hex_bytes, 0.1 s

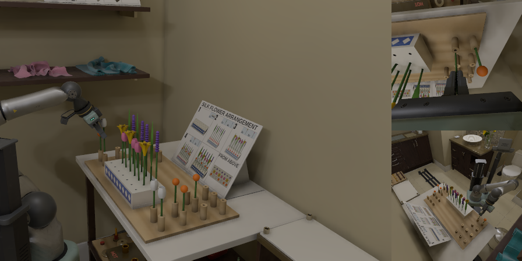R -355 523 1498, 46 85 27, -50 0 86, 3. Camera 670, 1 31 95, 100 -4 0

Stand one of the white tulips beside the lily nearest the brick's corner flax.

7E776E7CB800800800FFF
